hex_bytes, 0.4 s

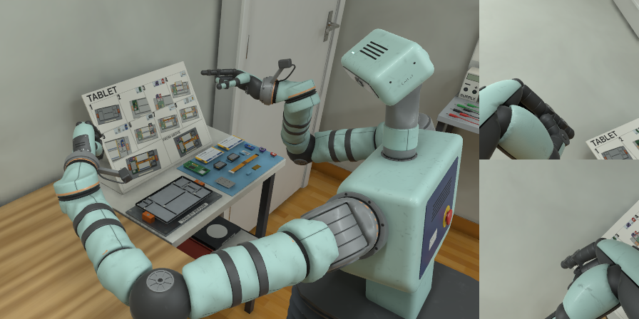R -23 399 1002, -92 -5 -40, -40 7 91, 60, tips 13 -11 103, 13 88 104, 5 36 62. L -259 513 904, 5 44 90, 39 82 -42, 0, tips 18 -37 67, 15 -39 104, 5 -37 62. Base. Camera 814, 5 52 86, 100 -10 0

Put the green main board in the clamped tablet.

8027FD7FC8008008004158008008008008008008008008008B7B32A4131B8DAD9DFFF800800800800800800800800800800800800
